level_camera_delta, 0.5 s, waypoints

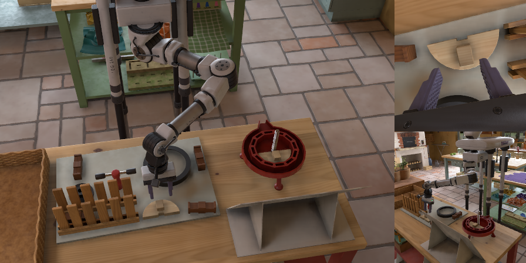R -121 1342 920, 4 99 -17, -98 0 -21, 55. Base. Camera 1439, 0 74 67, 100 0 0

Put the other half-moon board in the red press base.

R491513496499500501500 B500500500
